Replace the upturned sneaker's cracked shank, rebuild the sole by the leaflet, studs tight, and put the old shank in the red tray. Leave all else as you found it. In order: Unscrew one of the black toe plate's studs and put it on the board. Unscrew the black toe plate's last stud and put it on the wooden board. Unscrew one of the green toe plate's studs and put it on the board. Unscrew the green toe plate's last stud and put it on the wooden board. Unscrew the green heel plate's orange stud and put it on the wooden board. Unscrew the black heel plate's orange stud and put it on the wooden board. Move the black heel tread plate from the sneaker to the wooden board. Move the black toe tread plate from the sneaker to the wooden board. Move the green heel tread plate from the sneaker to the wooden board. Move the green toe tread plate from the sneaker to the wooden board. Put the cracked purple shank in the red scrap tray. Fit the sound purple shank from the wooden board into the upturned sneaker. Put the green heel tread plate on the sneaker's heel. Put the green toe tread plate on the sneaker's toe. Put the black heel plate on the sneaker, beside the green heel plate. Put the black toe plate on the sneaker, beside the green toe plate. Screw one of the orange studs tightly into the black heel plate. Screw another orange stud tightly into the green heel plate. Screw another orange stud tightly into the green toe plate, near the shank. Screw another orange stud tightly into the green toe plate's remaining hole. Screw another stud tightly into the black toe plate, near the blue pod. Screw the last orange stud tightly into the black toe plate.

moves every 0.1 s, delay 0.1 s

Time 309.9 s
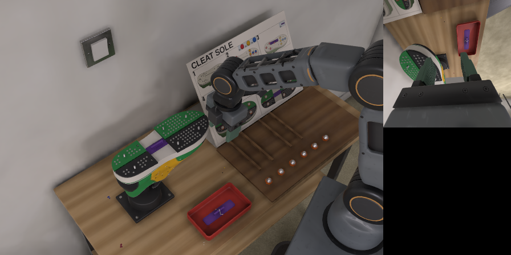C550 R521721426498600503564503423054e581630383

R564514508
R562520513500500499497
R559525519
R555530524500500499497
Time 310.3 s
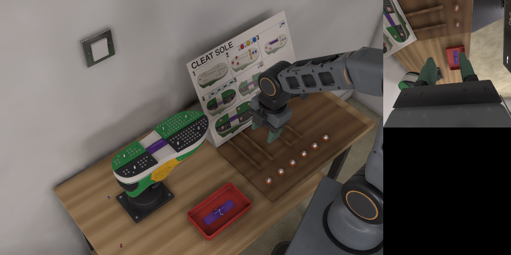C550 R549728430498600502564503423048e594627376

R551534528
R549536531500500498496
R548537532
R547537532500500499497
